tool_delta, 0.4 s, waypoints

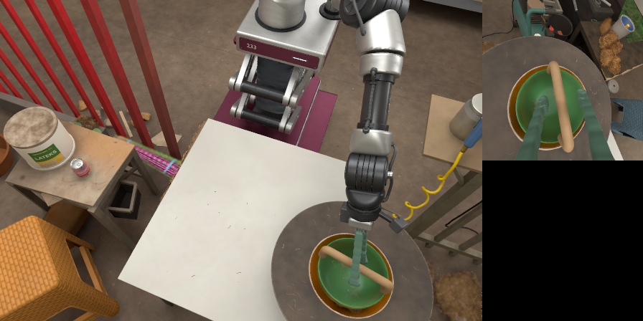R 272 827 209, 9 85 -52, -48 -42 -77, 60. Camera 1519, 0 85 52, 100 0 0

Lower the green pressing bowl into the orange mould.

R506508429
